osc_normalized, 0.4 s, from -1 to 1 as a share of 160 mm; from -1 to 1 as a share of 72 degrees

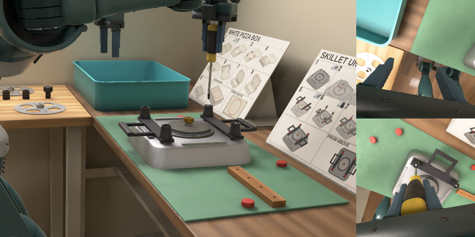R 573 0 1060, 0 0 -100, 50 -86 0, 29. L 401 296 1011, 1 -1 -100, 0 -100 1, 80. Base. Camera -233 -1226 1241, 49 84 -25, 87 -49 6

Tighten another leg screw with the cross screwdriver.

[0.005, -0.003, -0.022, 0.001, -0.004, 0.008, 1.00, 0.000, 0.000, 0.000, 0.000, 0.000, 0.000, -0.46, 0.000, 0.000, 0.000]
